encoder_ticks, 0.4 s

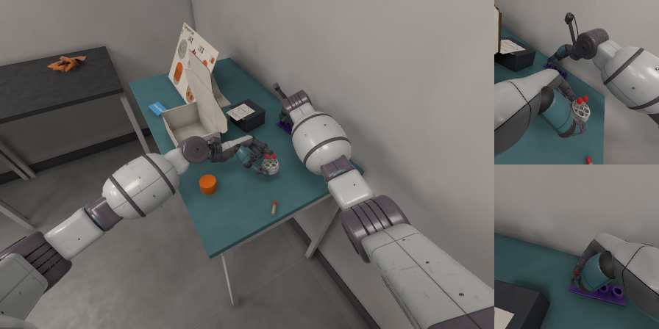R joints 59 5 -33 55 -1 -55 87, 989 -43 55, 39 41 -82, 72 -69 0, 0, tips 21 45 153, 24 72 155, 9 53 89. L joints 39 37 -42 97 87 -39 25, 660 10 90, -22 -84 -50, -97 25 1, 32, tips 21 -22 153, 22 -92 154, 9 -56 78. Torso joints 549. Base. Head 7 48. Camera 132 10 677, 66 9 -75, 13 -99 0
2720,2100,1673,2676,2038,1427,3038,0,21,45,153,24,72,155,9,53,89,2496,2467,1573,3146,3037,1609,2329,32,21,-22,153,22,-92,154,9,-56,78,549,0,0,2048,2133,2599

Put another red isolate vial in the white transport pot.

2697,2142,1671,2825,2089,1337,2993,0,22,56,150,26,62,151,9,53,84,2496,2468,1573,3148,3036,1609,2331,16,24,-57,144,27,-58,145,9,-56,78,549,0,0,2048,2132,2599
